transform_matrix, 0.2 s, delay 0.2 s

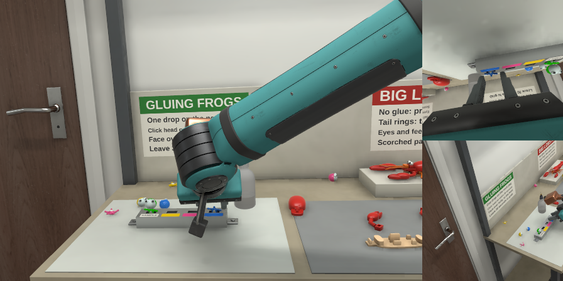R 490 281 848, 74 -22 -63, 27 96 -2, 33. Camera -199 451 1122, 95 -24 -20, -25 -97 -5
matrix: -0.612 0.274 0.742 0.490 0.158 0.962 -0.224 0.281 -0.775 -0.020 -0.632 0.848; gripper: 0.033

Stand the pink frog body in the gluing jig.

matrix: -0.772 -0.116 0.625 0.482 -0.106 0.993 0.054 0.315 -0.627 -0.025 -0.779 0.877; gripper: 0.040
